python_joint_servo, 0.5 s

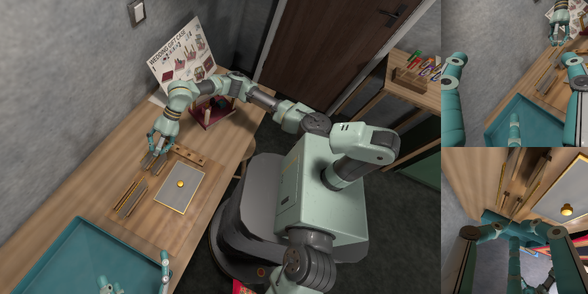R joints 76 34 -63 97 -117 85 53, 569 -50 166, 22 59 -78, -94 33 -1, 22, tips 0 -19 147, 16 9 146, -17 9 146. L joints 19 46 32 119 -103 87 -142, 458 338 321, 68 -73 -7, -73 -68 -10, 142, tips 0 82 147, 71 -41 147, -71 -41 147. Torso joints 282. Camera 332 302 928, 1 -50 -86, -96 -24 13
right.servo_j([1.318, 0.593, -1.092, 1.694, -2.050, 1.489, 0.924])
right.gripper.move(0.022)
right.move_thumb(0.000, -0.019, 0.147)
right.move_index(0.016, 0.009, 0.146)
right.move_middle(-0.017, 0.009, 0.146)
left.servo_j([0.329, 0.801, 0.562, 2.073, -1.793, 1.523, -2.482])
left.gripper.move(0.142)
left.move_thumb(0.000, 0.082, 0.147)
left.move_index(0.071, -0.041, 0.147)
left.move_middle(-0.071, -0.041, 0.147)
torso.move(0.282)

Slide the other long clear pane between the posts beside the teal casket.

right.servo_j([1.390, 0.237, -1.186, 1.343, -2.070, 1.478, 0.860])
right.move_thumb(0.000, -0.018, 0.147)
right.move_index(0.017, 0.009, 0.146)
left.servo_j([0.329, 0.801, 0.563, 2.075, -1.792, 1.523, -2.482])
